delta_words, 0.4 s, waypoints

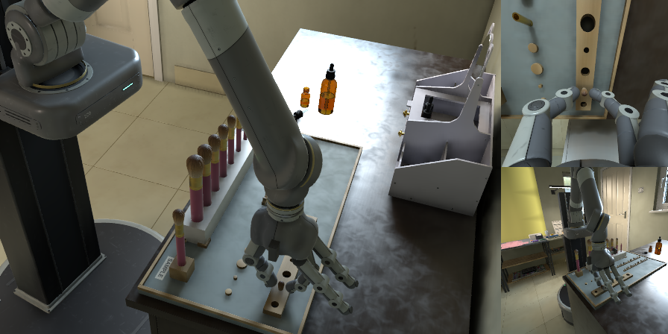R 84 816 659, 4 100 -1, 94 -4 -34, 16, tips 0 -21 176, 30 121 160, 0 19 178, -30 123 158. Base. Camera 865, 2 64 77, 100 -3 0

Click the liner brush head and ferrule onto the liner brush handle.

R close 16t500506500i500504496m500493500r500502498 B500500500
